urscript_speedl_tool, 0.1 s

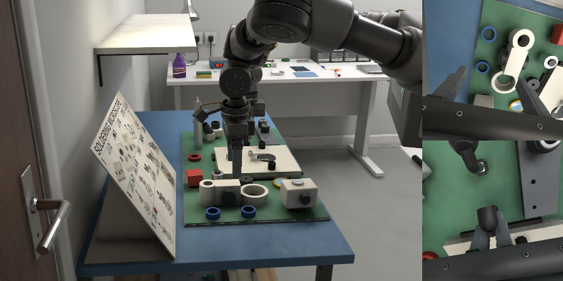R 118 528 1370, 0 100 -1, 100 0 7, 10. L 53 438 947, 0 100 0, -8 0 100, 81. Camera 1360, 0 37 93, 100 1 0

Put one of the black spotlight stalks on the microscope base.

speedl(in_tool([-0.002, 0.000, -0.104, 0.00, 0.00, 0.00]), a=5) # right
rq_move(254) # right
speedl(in_tool([0.000, 0.000, 0.000, 0.00, 0.00, 0.00]), a=5) # left
rq_move(66) # left
